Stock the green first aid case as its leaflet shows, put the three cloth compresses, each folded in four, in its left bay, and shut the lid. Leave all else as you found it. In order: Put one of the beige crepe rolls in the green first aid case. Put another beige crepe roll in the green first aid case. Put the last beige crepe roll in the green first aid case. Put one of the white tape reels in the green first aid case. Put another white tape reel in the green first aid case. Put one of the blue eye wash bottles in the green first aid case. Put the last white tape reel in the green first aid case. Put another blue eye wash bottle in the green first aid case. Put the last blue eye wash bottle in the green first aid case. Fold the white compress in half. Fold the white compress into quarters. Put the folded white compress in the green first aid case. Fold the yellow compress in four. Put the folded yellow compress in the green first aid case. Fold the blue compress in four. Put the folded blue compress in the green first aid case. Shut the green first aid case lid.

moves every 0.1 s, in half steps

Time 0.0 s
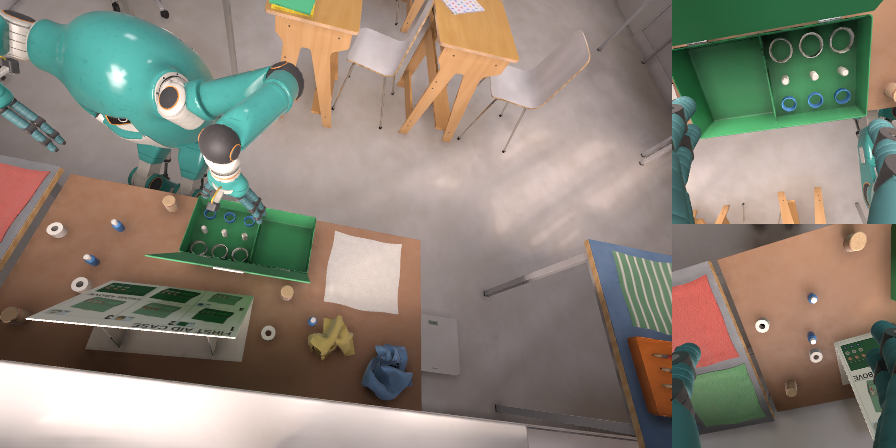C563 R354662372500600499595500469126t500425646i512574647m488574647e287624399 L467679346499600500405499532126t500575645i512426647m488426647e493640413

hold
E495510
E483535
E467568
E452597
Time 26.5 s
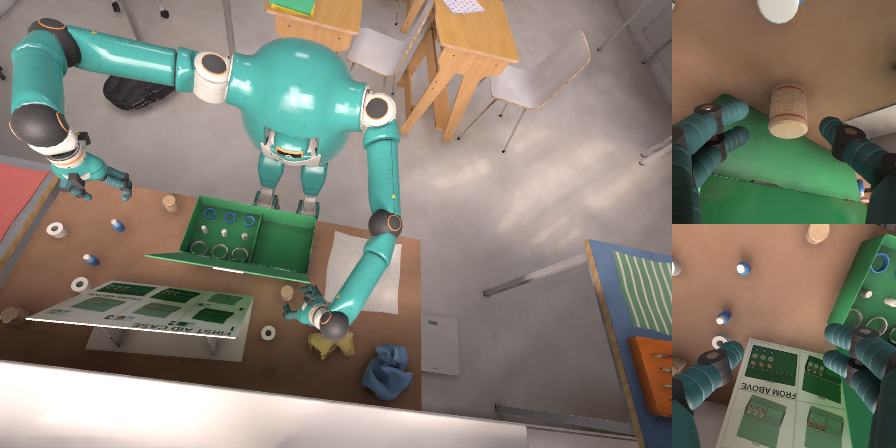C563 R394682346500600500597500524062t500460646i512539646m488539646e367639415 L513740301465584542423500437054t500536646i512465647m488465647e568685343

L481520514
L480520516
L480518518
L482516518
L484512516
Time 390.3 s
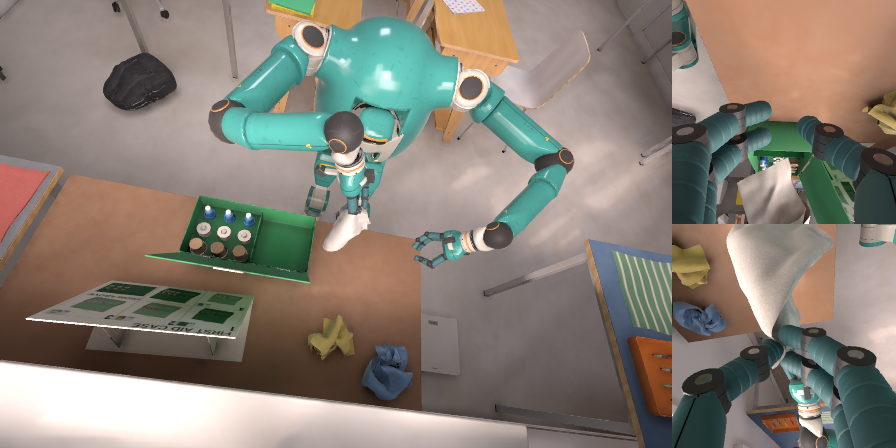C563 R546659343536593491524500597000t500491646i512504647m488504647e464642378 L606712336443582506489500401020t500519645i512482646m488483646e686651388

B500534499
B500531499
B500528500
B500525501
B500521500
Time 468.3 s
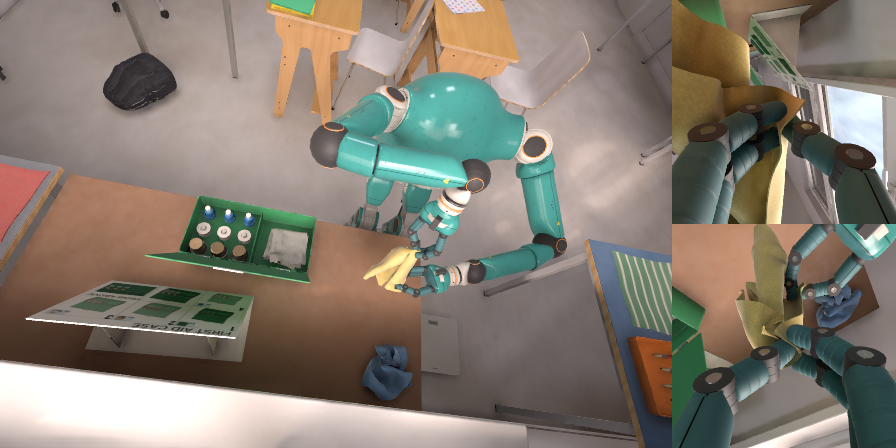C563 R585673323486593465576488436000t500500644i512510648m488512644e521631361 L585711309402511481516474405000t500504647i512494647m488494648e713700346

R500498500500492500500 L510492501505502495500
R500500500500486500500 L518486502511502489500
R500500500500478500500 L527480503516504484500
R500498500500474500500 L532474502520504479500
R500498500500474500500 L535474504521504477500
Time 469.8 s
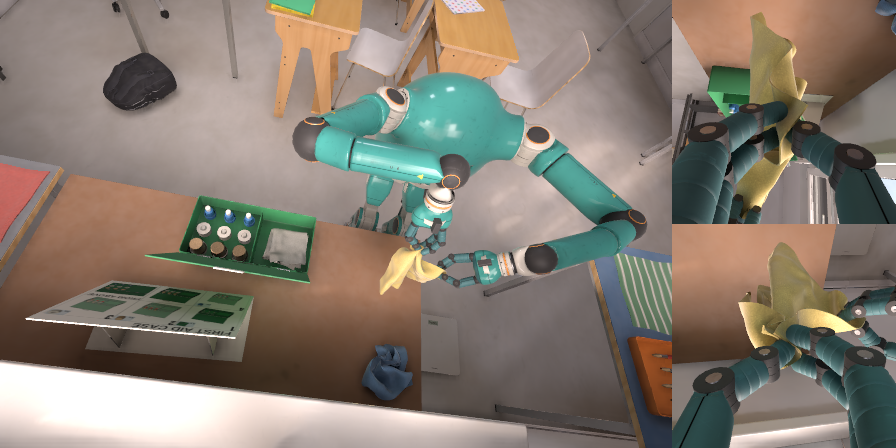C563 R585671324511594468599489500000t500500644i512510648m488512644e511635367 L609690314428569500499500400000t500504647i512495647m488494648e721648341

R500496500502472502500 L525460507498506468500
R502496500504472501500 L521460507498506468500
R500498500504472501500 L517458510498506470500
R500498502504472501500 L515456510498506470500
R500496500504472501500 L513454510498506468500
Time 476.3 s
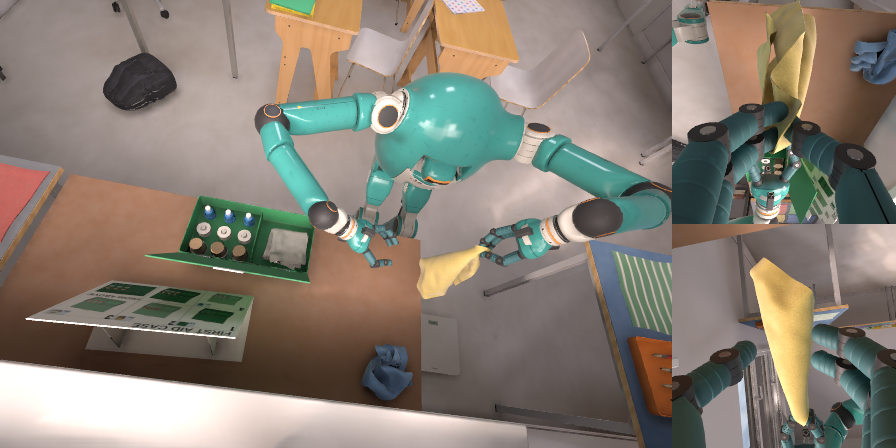C563 R574693327588544484521495598042t500470645i512529647m488529646e486667402 L623659319468594504489501401000t500504647i512495647m488494648e709624342

R504538500487490479500e510590503 L504494500500500502500
R504526500490492485500e510568503 L502494500500500502500
R502516500495496491500e510546501 L500496500500500502500
hold
R502502500500500498500
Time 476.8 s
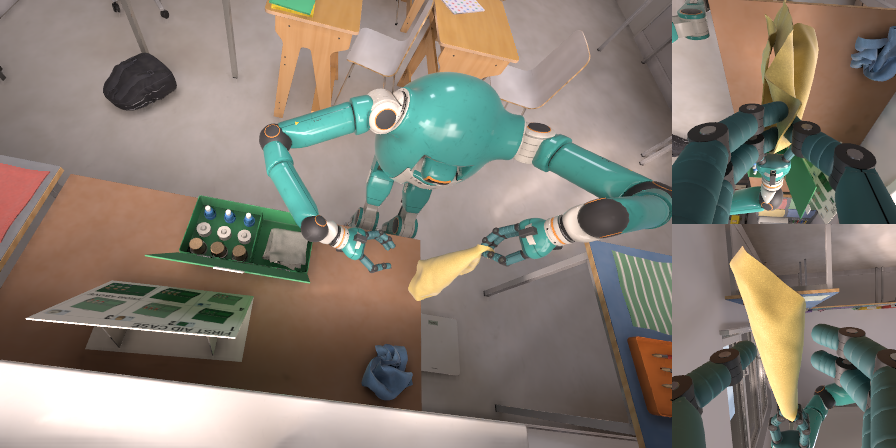C563 R574699327594531486515500599042t500470645i512529647m488529646e488683403 L623658319466594504489501401000t500504647i512495647m488494648e710624343

hold
R500500500
hold
hold
hold
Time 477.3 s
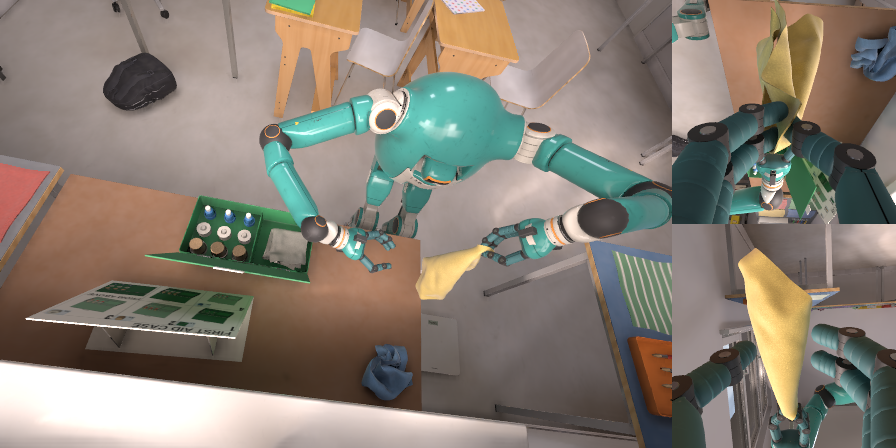C563 R574699327594531486515500599042t500470645i512529647m488529646e488683403 L623658319466594504489501401000t500504647i512495647m488494648e710624343

hold
hold
hold
hold
hold
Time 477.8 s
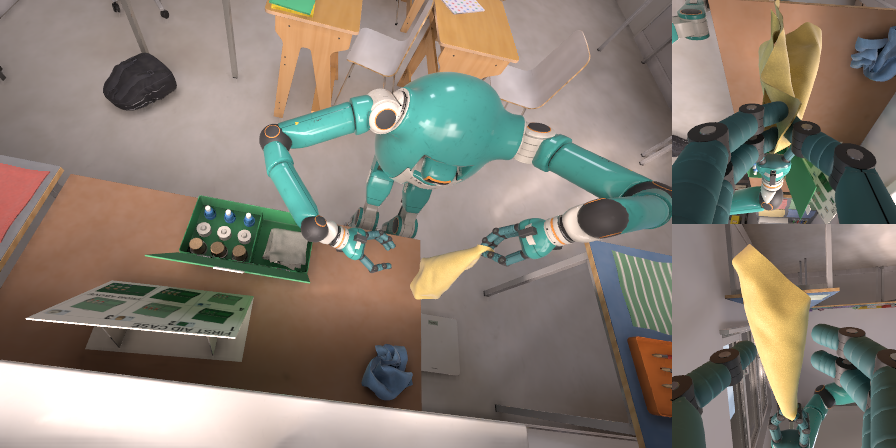C563 R574699327594531486515500599042t500470645i512529647m488529646e488683403 L623658319466594504489501401000t500504647i512495647m488494648e710624343

hold
hold
hold
hold
hold
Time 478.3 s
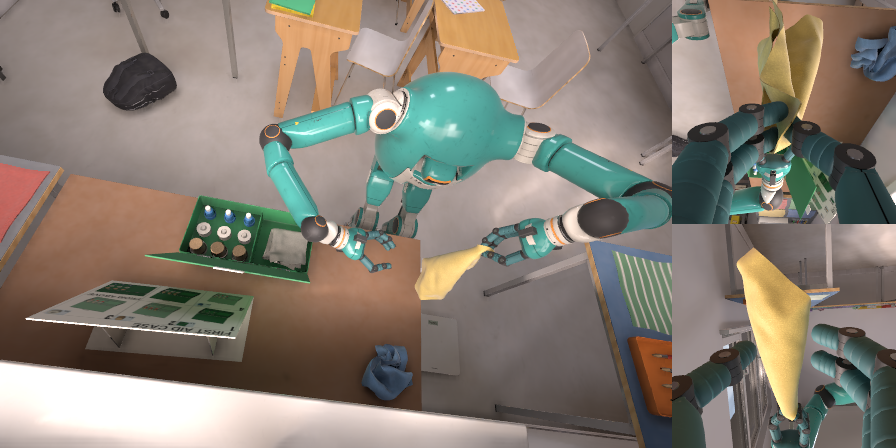C563 R574699327594531486515500599042t500470645i512529647m488529646e488683403 L623658319466594504489501401000t500504647i512495647m488494648e710624343

hold
hold
hold
hold
hold
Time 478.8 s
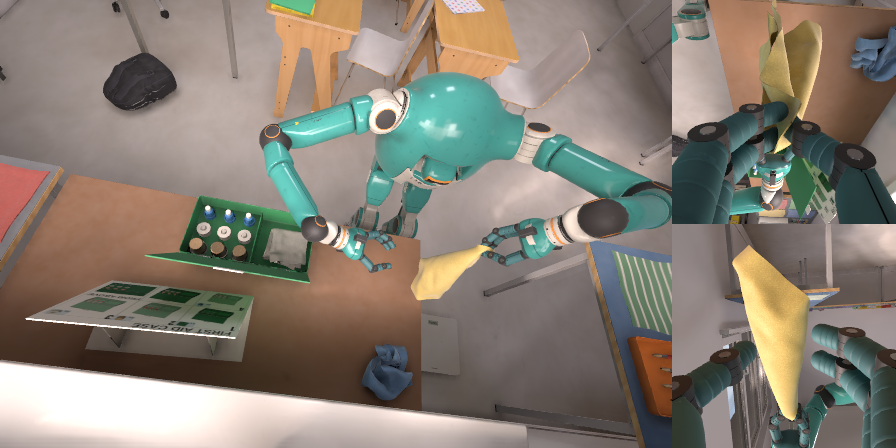C563 R574699327594531486515500599042t500470645i512529647m488529646e488683403 L623658319466594504489501401000t500504647i512495647m488494648e710624343

hold
hold
hold
hold
hold
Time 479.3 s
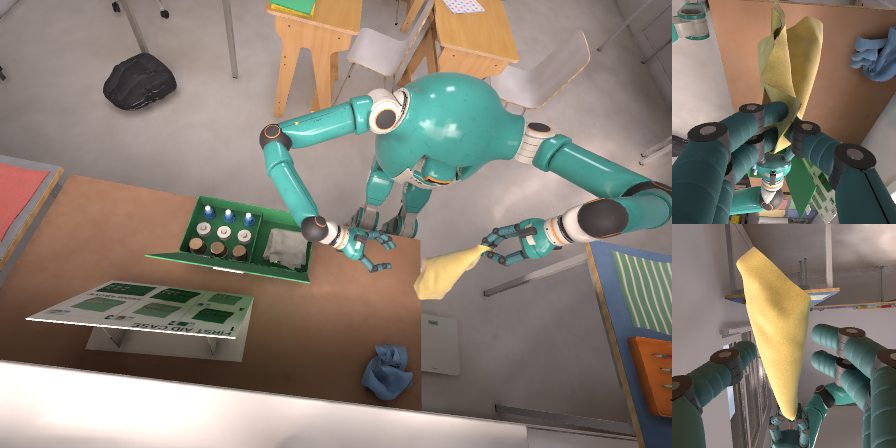C563 R574699327594531486515500599042t500470645i512529647m488529646e488683403 L623658319466594504489501401000t500504647i512495647m488494648e710624343

hold
hold
hold
hold
hold
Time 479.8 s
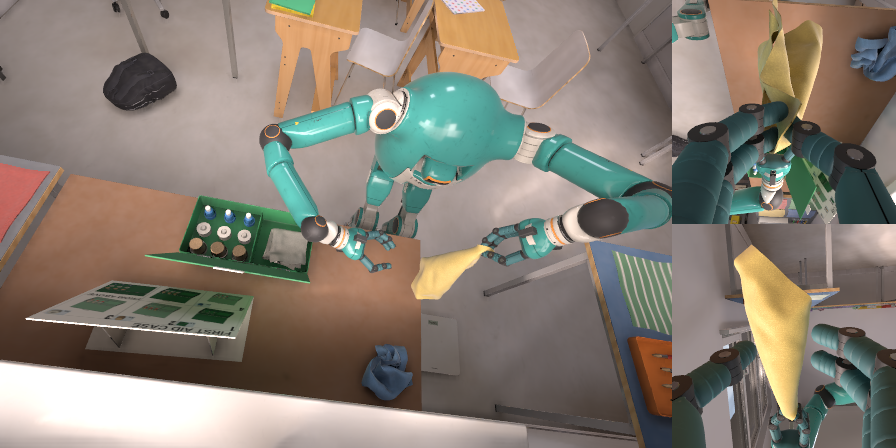C563 R574699327594531486515500599042t500470645i512529647m488529646e488683403 L623658319466594504489501401000t500504647i512495647m488494648e710624343

hold
hold
hold
hold
hold
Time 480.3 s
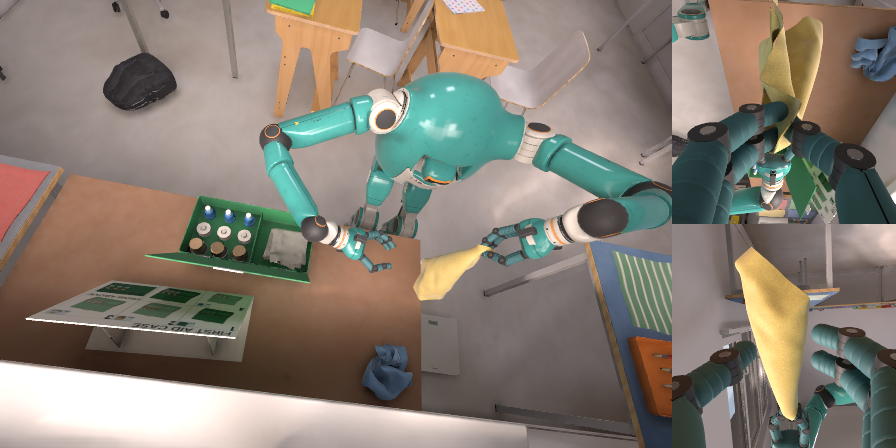C563 R574699327594531486515500599042t500470645i512529647m488529646e488683403 L623658319466594504489501401000t500504647i512495647m488494648e710624343

hold
hold
hold
hold
hold
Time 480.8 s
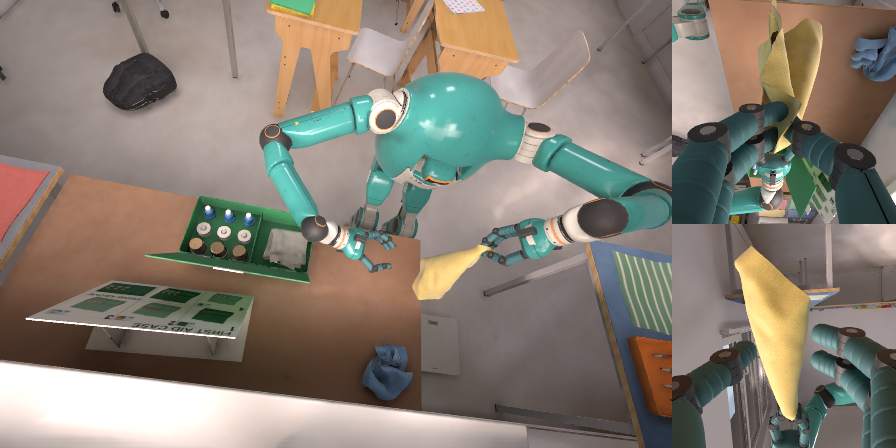C563 R574699327594531486515500599042t500470645i512529647m488529646e488683403 L623658319466594504489501401000t500504647i512495647m488494648e710624343

hold
hold
hold
hold
hold
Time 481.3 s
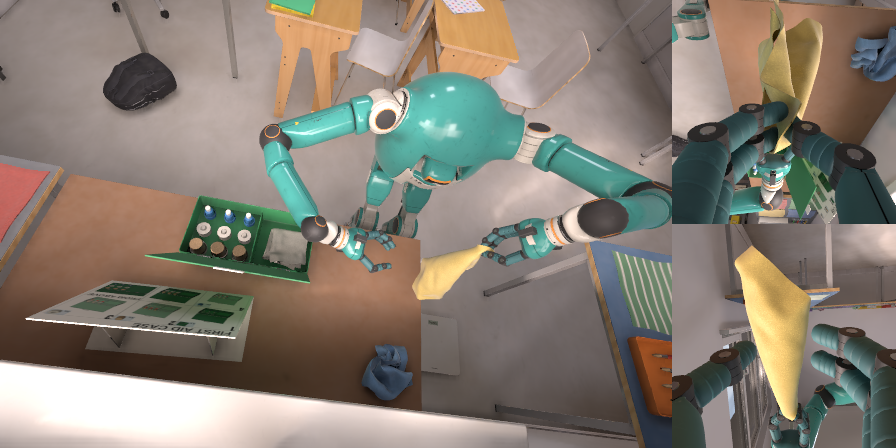C563 R574699327594531486515500599042t500470645i512529647m488529646e488683403 L623658319466594504489501401000t500504647i512495647m488494648e710624343

hold
R502500500 L500500498500496500500
R504498498500502502500e502508500 L499500494500492500500
R505496495500506502500e500510504 L499500490500486500500
R507496495500510502500e501506506 L498500486500480500500
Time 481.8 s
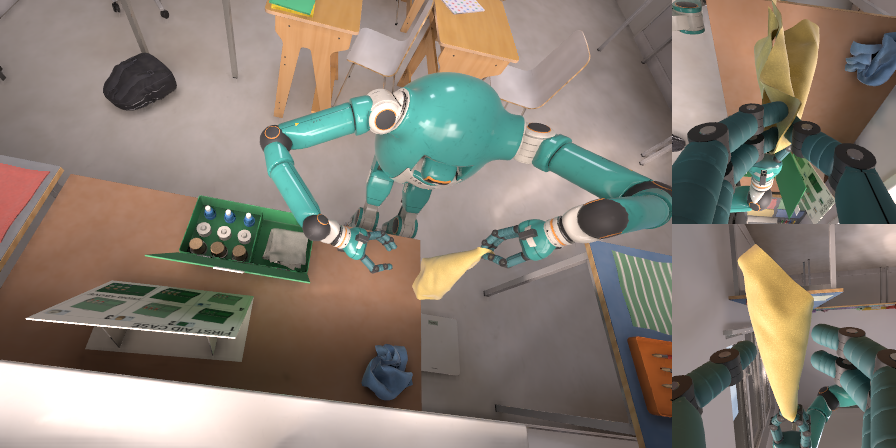C563 R575699326593532483518500598042t500470645i512529647m488529646e488684403 L623658317466594502497501400000t500504647i512495647m488494648e710623343

R509496493500512502500e499502506 L498500484500476500500
R511496491500512502500e499500504 L496500484500476498500
R511496491502512502500e498500502 L496502482500474498500
R511492491500512502500e499498504 L496498482500474500500
R511494493500514502500 L498500482500474500500
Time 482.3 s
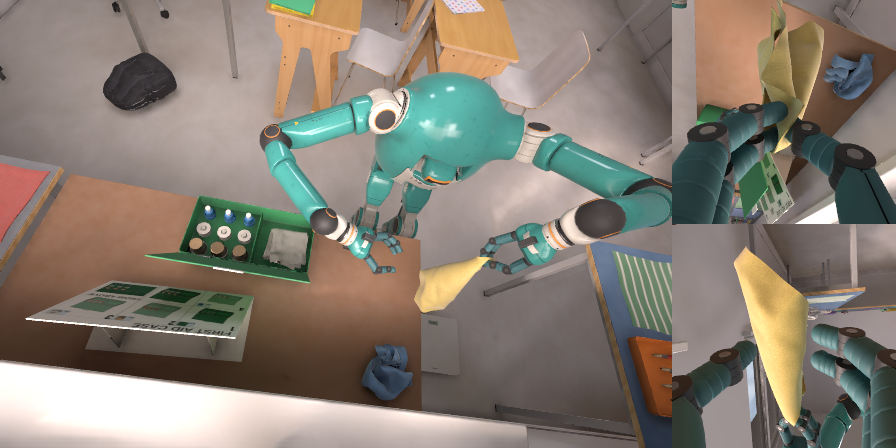C563 R578697323590533473529500596042t500470645i512529647m488529646e488684404 L622658312467594494521501402000t500504647i512495647m488494648e708621343

R511494493500514502500 L496500482500474498500
R509496491500512502500 L496500482500474498500
R509494491500512502500 L496500482500474500500
R511494491500512502500 L496500482500474500500
R511494493500512502500 L496500482500474498500
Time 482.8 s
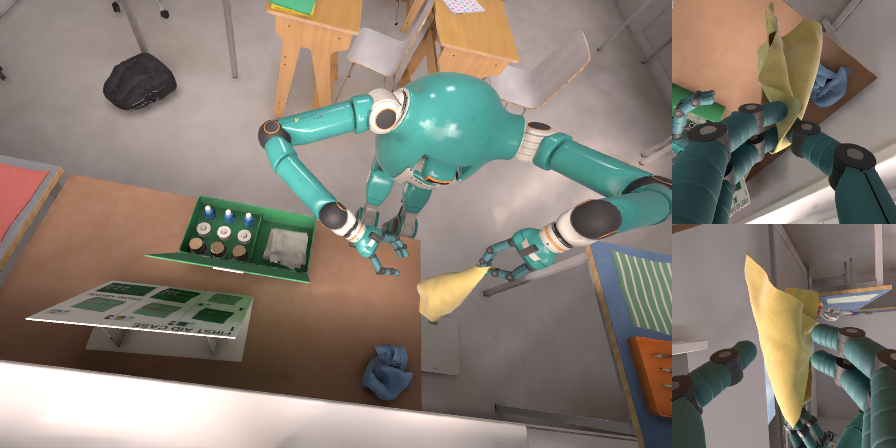C563 R581695321586535463540500592042t500470645i512529647m488529646e487680404 L621658307471595486544501410000t500504647i512494647m488494648e706619343

R509494491500514502500 L496500482500474498500
R509494491502514502500 L496500482500474500500
R511494491502512502500 L496500482500474500500
R511494491500512502500 L498500482500474498500
R511496491500514502500 L496500482500474498500
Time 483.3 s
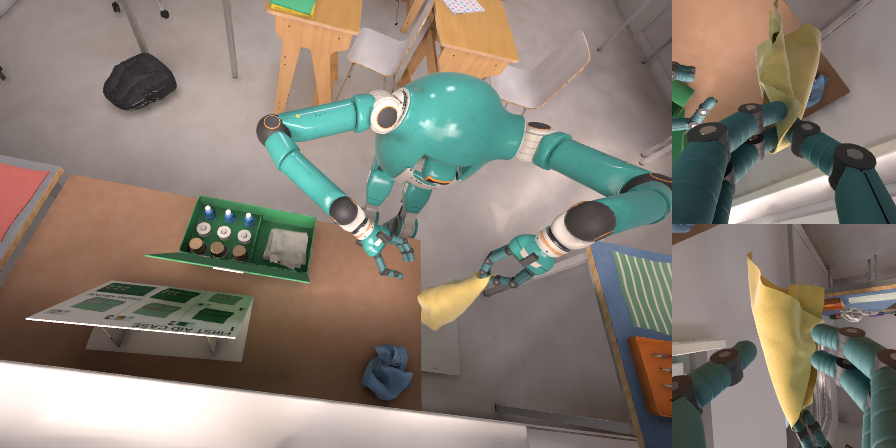C563 R584694318580537453551499586042t500470645i512529647m488529646e486672402 L620658302476595480565500424000t500504647i512494647m488494648e702617343

R509494493500514502500e500458488 L496500482500474500500
R509494491500512502500e502464486 L496500482500474500500
R511494491500512502500e502474486 L496500482500474500500
R511494491502514502500e504486485 L496500482502474500500e478488503
R511494493502514502500e504500487 L498500482502474500500e478488503
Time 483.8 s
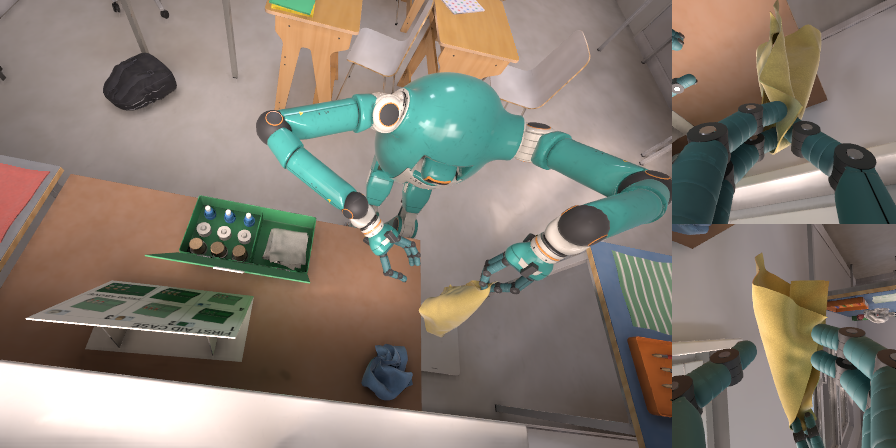C563 R587692316573539444561500579042t500470645i512529647m488529646e487665398 L619658297482595476582501443000t500504647i512494647m488494648e697615343

R511494491500512502500e506512485 L496498482500474500500
R511494491500512500500e508524485 L496502482500474498500
R511492489500514500500e510528483 L496500480500474498500
R511494491502514500500e512530480 L494500481500474500500
R511494491502514502500 L496500482500474500500
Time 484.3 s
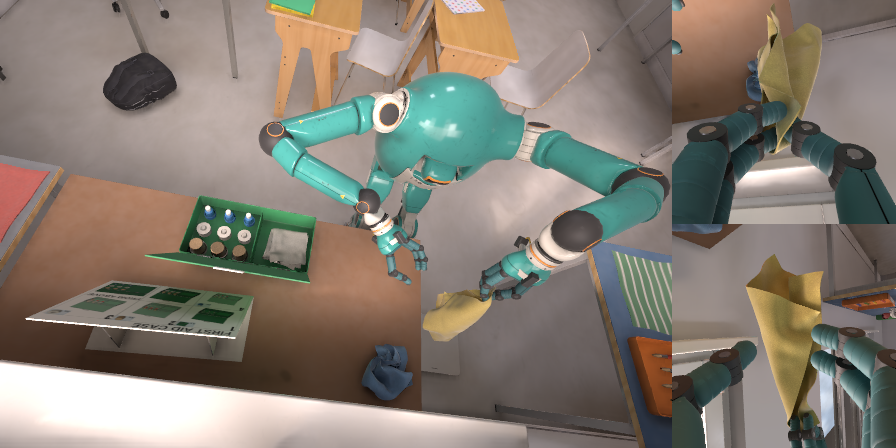C563 R590691313566540436570499571042t500470645i512529647m488529646e489670393 L618658291489596473594501465000t500504647i512494647m488495648e690614343

R511494491500514502500 L498500482500474500500
R511494491500512500500 L496500482502474500500
R511494491502512500500 L494500483502474500500
R511494491500512502500 L494500483500474500500
R513494490500512502500 L496500480500474500500
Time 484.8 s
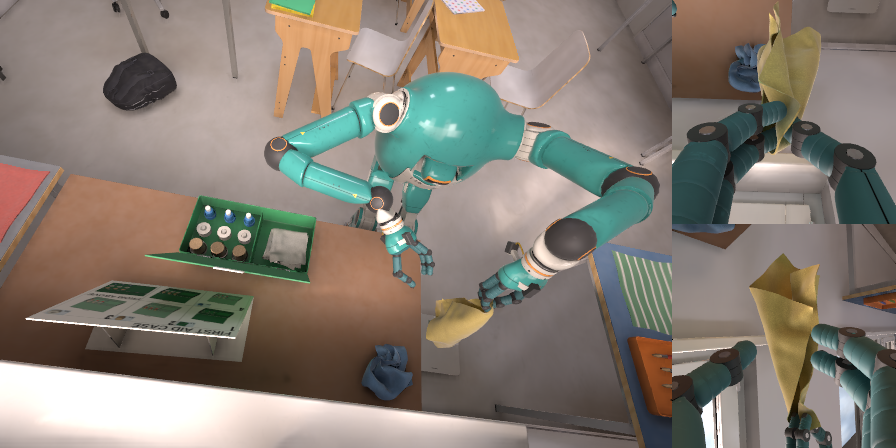C563 R593689310557541429578500563042t500470645i512529647m488529646e493677387 L617658287496596472599501489000t500504647i512494647m488495648e683613342

R513492490500514502500 L496500480500474500500
R513494490502514502500 L496500482500474498500
R511494491502512500500 L498500482500474498500
R511494493500512500500 L496500482500476500500
R511494493500512502500 L496502482500476500500
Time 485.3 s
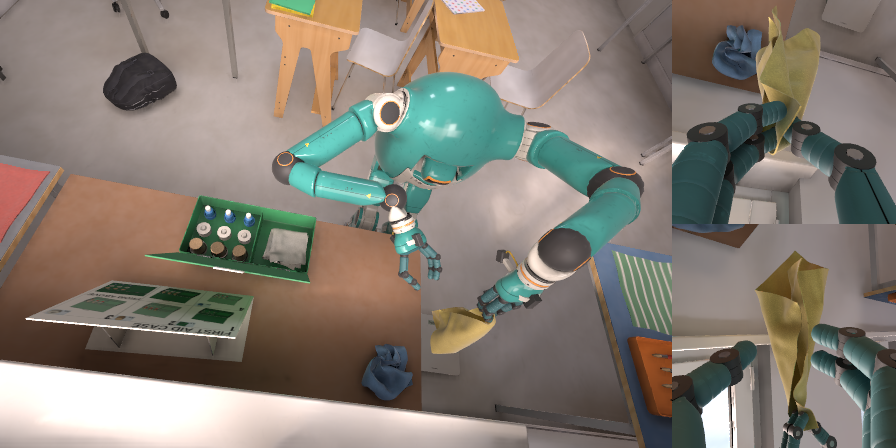C563 R596687308548542423585500553042t500470645i512529647m488529646e499682379 L617658282503596472599500513000t500504647i512494647m488495648e674614342

R511494493500510502500 L498502484500478500500
R507496493500508500500 L499500488500484500500
R503498496500506500500 L497500492500490500500
hold
R500500500
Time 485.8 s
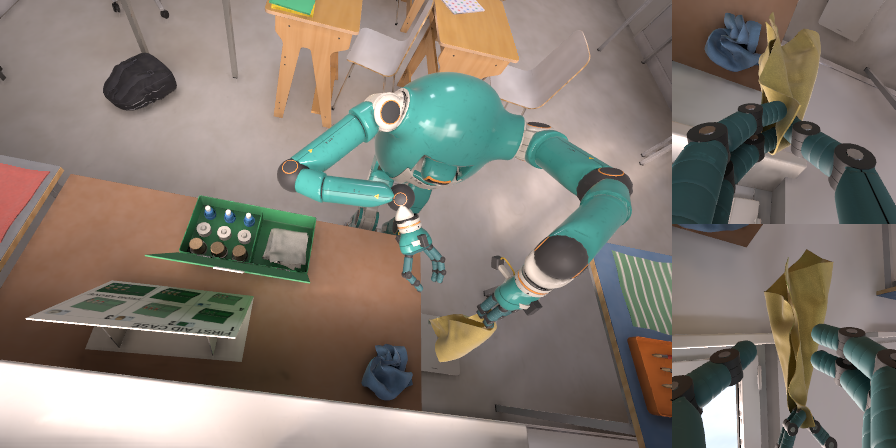C563 R597686306544542421588500548042t500470645i512529647m488529646e503683375 L616658279506596473597500524000t500504647i512494647m488495648e669616342

hold
hold
hold
hold
hold
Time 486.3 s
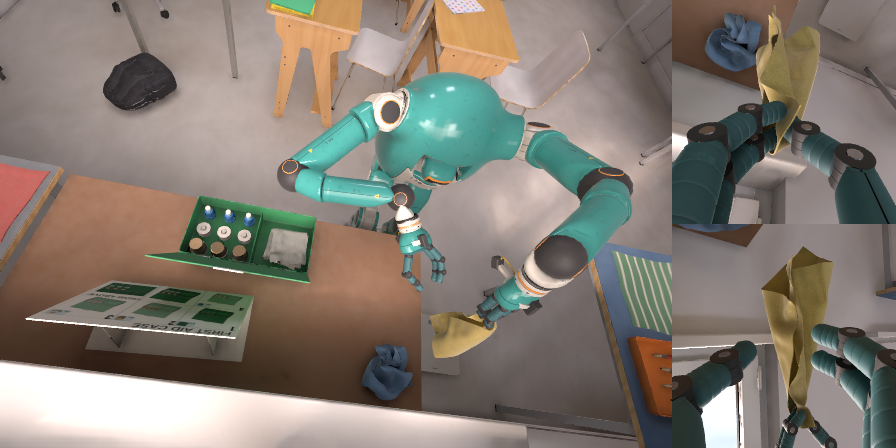C563 R597686306544542421588500548042t500470645i512529647m488529646e503683375 L616658279506596473597500524000t500504647i512494647m488495648e669616342

L500500500502500500500
hold
L500500500
hold
hold
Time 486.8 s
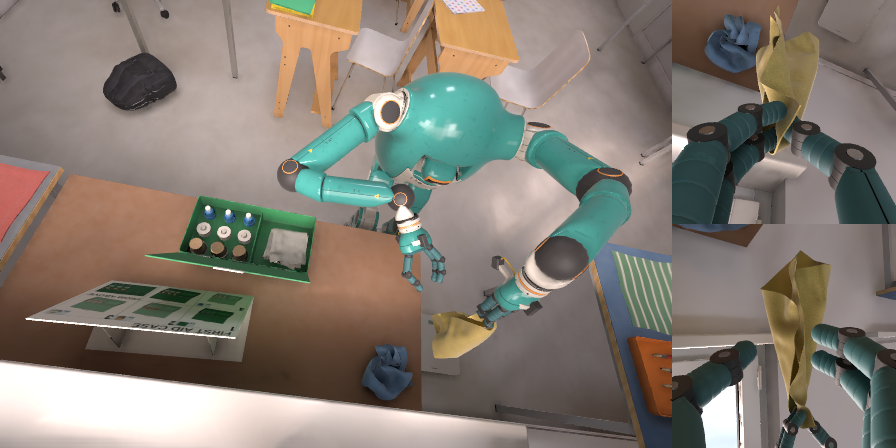C563 R597686306544542421588500548042t500470645i512529647m488529646e503683375 L616658279506596474597500524000t500504647i512494647m488495648e668616342

hold
hold
hold
hold
hold
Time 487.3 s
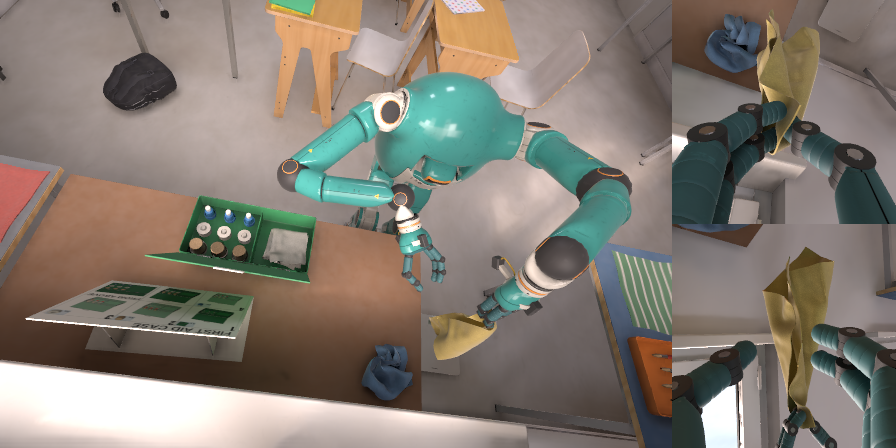C563 R597686306544542421588500548042t500470645i512529647m488529646e503683375 L616658279506596474597500524000t500504647i512494647m488495648e669616342

hold
hold
hold
hold
hold
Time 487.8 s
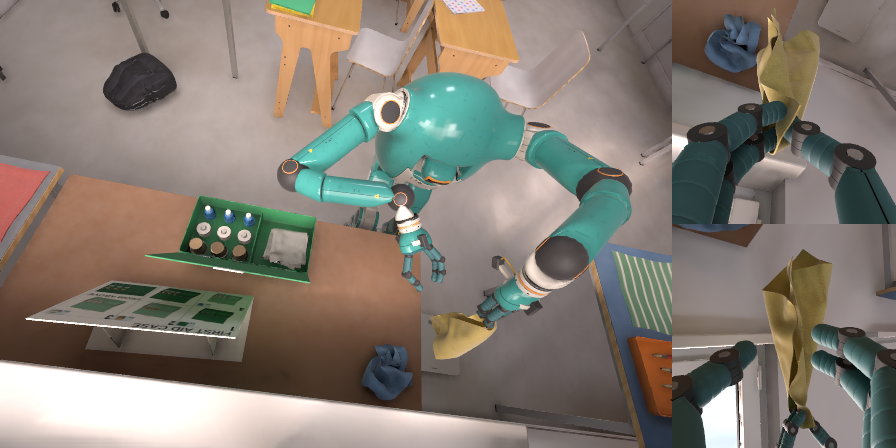C563 R597686306544542421588500548042t500470645i512529647m488529646e503683375 L616658279506596474597500524000t500504647i512494647m488495648e669616342

hold
hold
hold
hold
R502504498
R501508496500502500500
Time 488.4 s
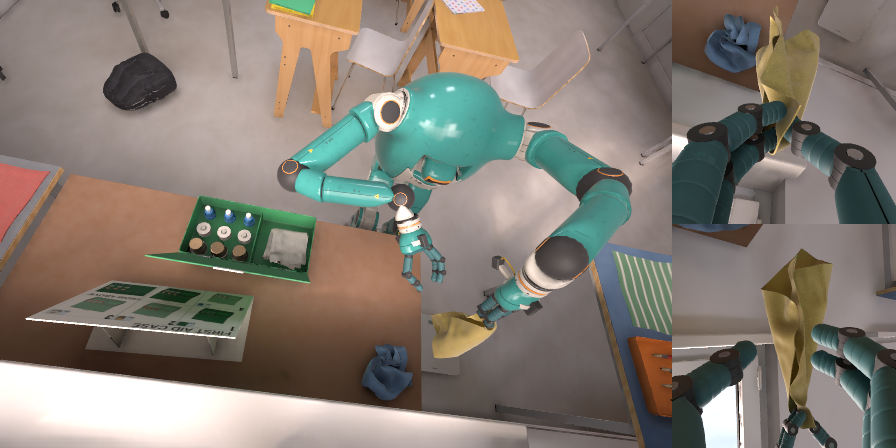C563 R597687306544542421588500548042t500470645i512529647m488529646e503683375 L616658279506596474597500524000t500504647i512494647m488495648e669616342

R501514492500504500500
R500520488500504500500
R500524486500504500500
R500524486500506500500
R502526486498506500500
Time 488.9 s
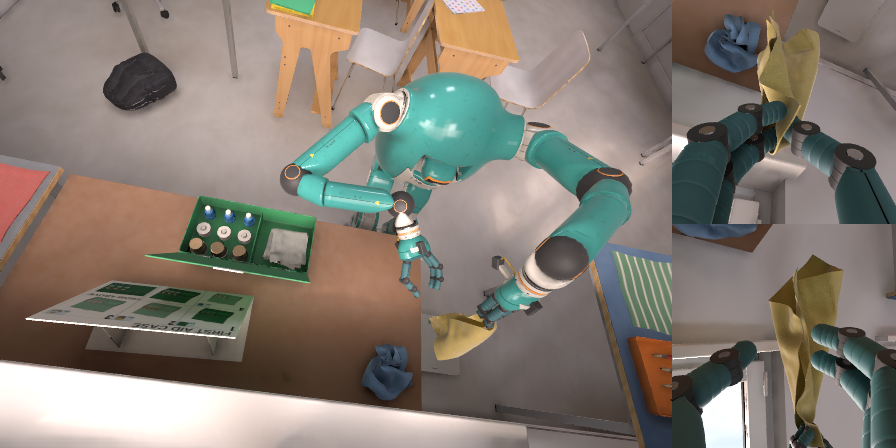C563 R597692303540542419590500544042t500470645i512529647m488529646e505688374 L616658279506596474597500524000t500504647i512494647m488495648e669616342

R502526484498506500500
R500526484500506500500
R500526484500506500500
R500526484498508500500
R502526486498506498500
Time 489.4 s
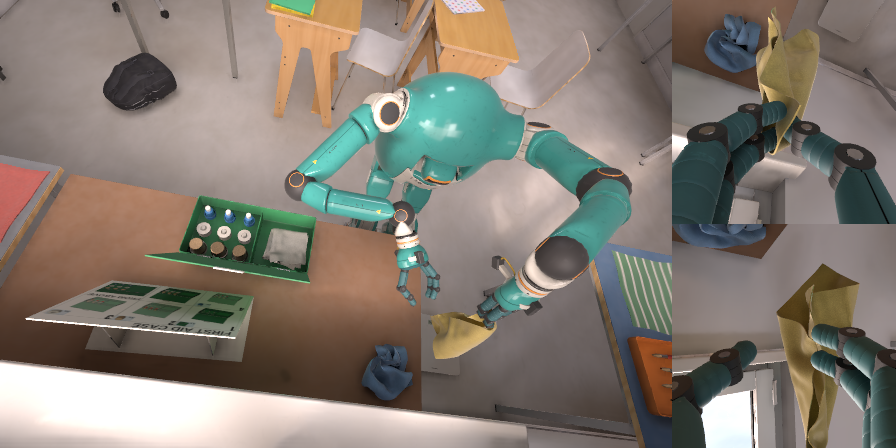C563 R598699298535541416592500539042t500470645i512529647m488529646e509694374 L616658279506596474597500524000t500504647i512494647m488495648e669616342

R502526484500506498500
R502524482500506500500
R503520479
R507518477
R507516477
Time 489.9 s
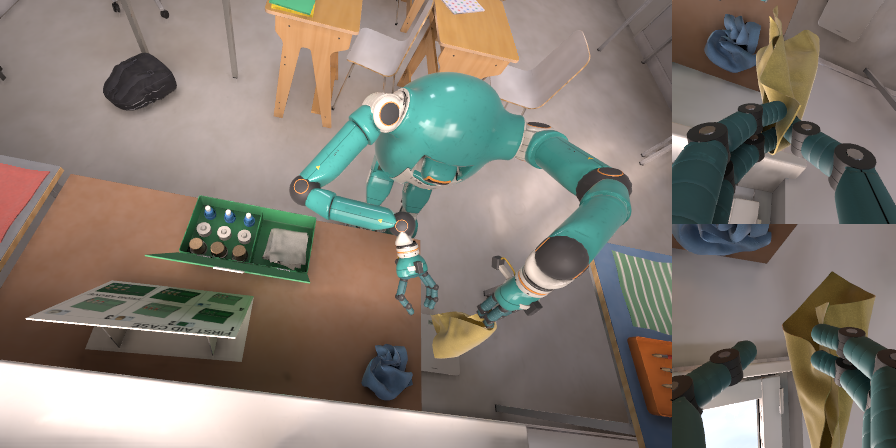C563 R599705293532541415593500535042t500470645i512529647m488529646e513698373 L616658279506596474597500524000t500504647i512494647m488495648e669616342

R507516477
R507514475
R507514473
R509512475
R511510478
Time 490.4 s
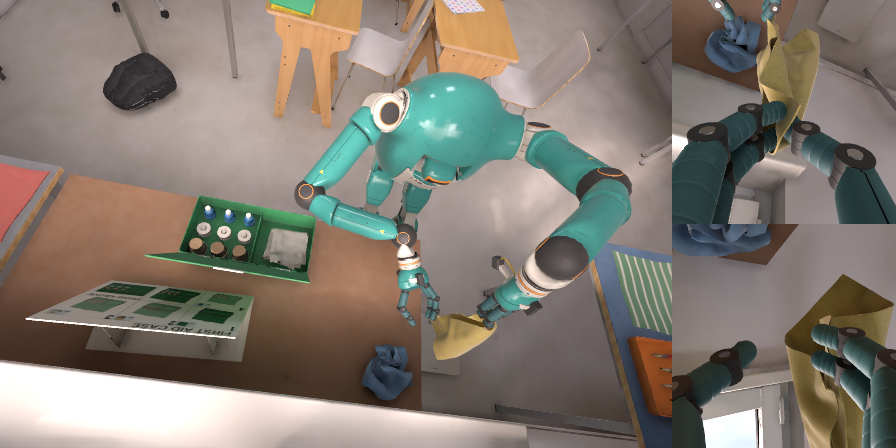C563 R601709286532541415593500536042t500470645i512529647m488529646e517700370 L616658279506596474597500524000t500504647i512494647m488495648e669616342

R519504488
R526500495
R528498499
R524496499
R516498500
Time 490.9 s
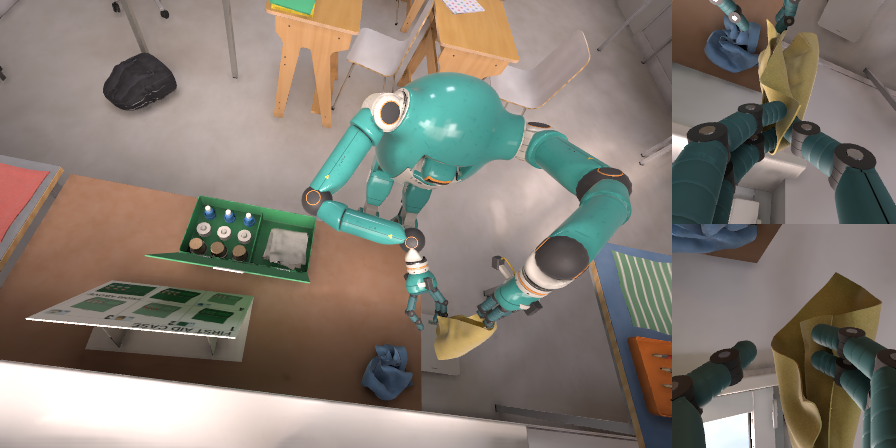C563 R607709284532541415593500535042t500470645i512529647m488529646e522701367 L616658279506596474597500524000t500504647i512494647m488495648e669616342

R512498500
hold
hold
hold
hold
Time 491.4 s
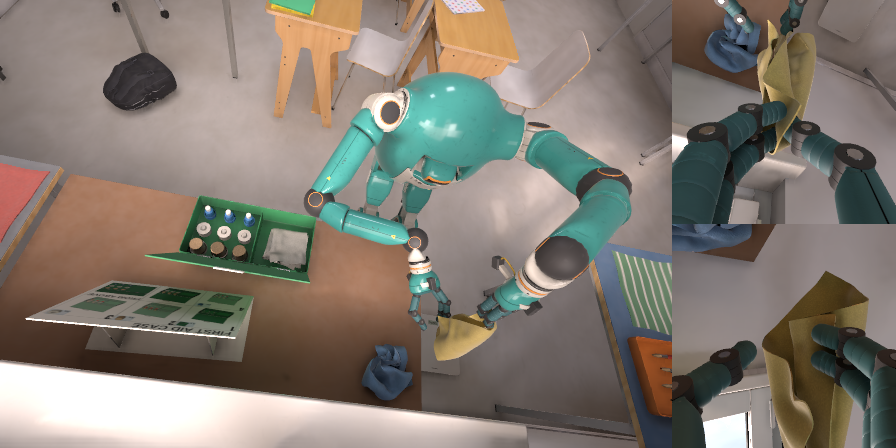C563 R609709284532541415593500536042t500470645i512529647m488529646e523701366 L616658279506596474597500524000t500504647i512494647m488495648e669616342

hold
hold
hold
hold
hold
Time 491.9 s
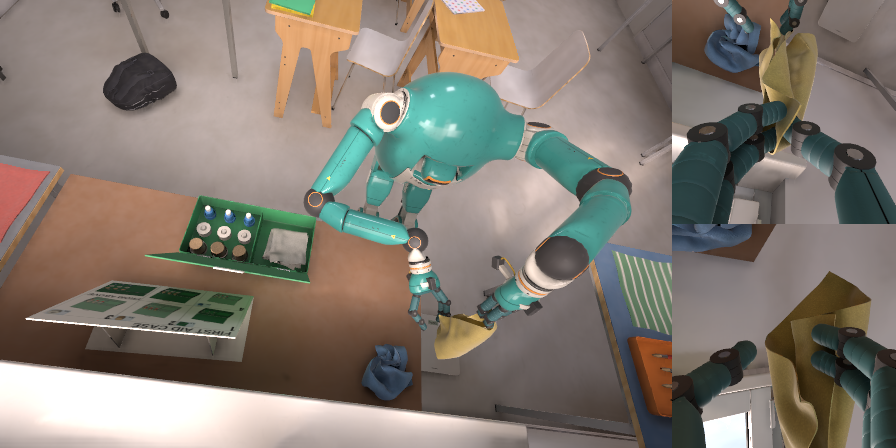C563 R609709284532541415593500536042t500470645i512529647m488529646e523701366 L616658279506596474597500524000t500504647i512494647m488495648e669616342

hold
hold
hold
hold
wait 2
R502498500
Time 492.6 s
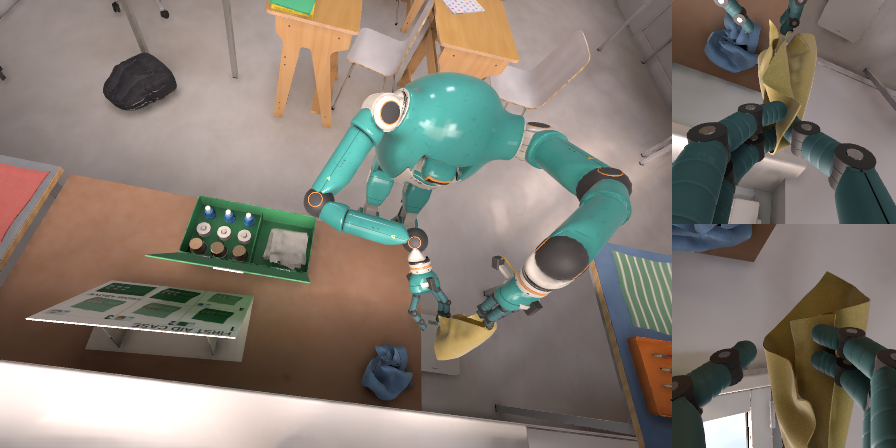C563 R609709284532541415593500536042t500470645i512529647m488529646e523701366 L616658279506596474597500524000t500504647i512494647m488495648e669616342

R502494498
R504486498
R505482495
R507478495
R505476493
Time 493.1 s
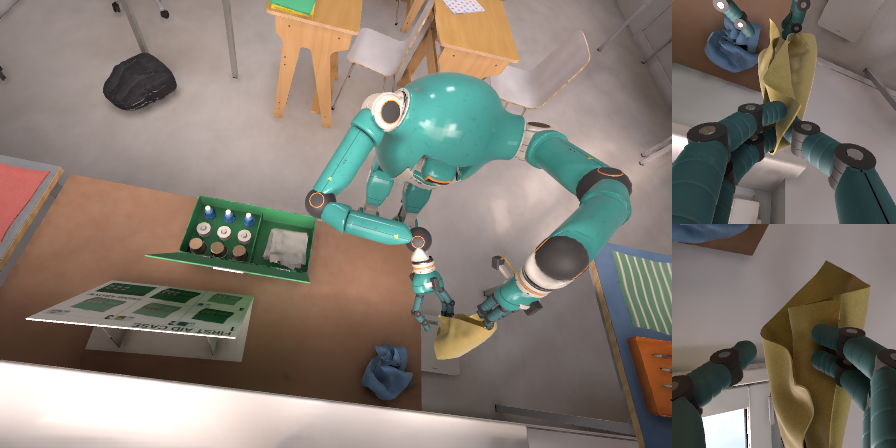C563 R610705283532541415593500535042t500470645i512529647m488529646e524700364 L616658279506596474597500524000t500504647i512494647m488495648e669616342

R505476491
R505476491
R503478492
R501478492
R501486496
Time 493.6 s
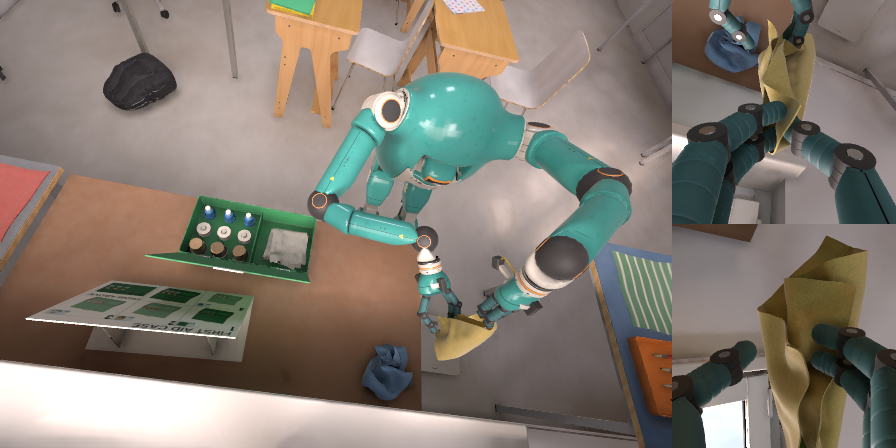C563 R611699281532541415593500536042t500470645i512529647m488529646e526696361 L616658279506596474597500524000t500504647i512494647m488495648e669616342

R502492498
R502496498
hold
hold
hold
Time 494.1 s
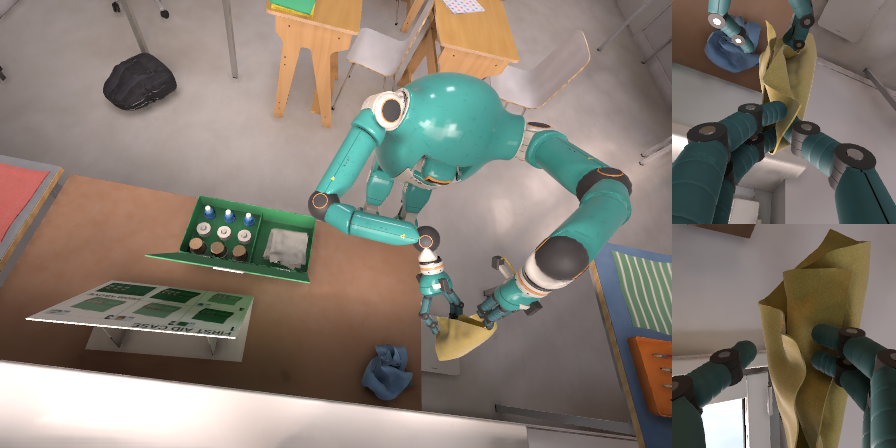C563 R611698281532541415593500536042t500470645i512529647m488529646e526695361 L616658279506596474597500524000t500504647i512494647m488495648e669616342

hold
hold
hold
hold
hold
